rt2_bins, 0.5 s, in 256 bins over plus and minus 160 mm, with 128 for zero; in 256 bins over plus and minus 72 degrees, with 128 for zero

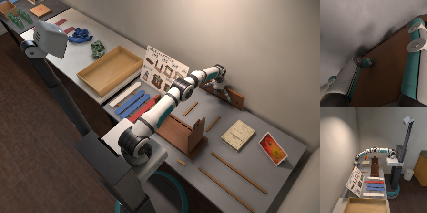R 849 4 104, 24 0 -97, 97 0 24, 13, tips 0 -14 147, 108 -35 133, 7 13 147, -8 13 147, -106 -34 135. Base. Camera -163 -482 1365, 40 46 -79, 67 -74 -9

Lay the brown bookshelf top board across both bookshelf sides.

0 127 128 132 128 128 128 255 128 126 129 119 131 134 130 128 129 126 128 128 132 130 131 128 128 128
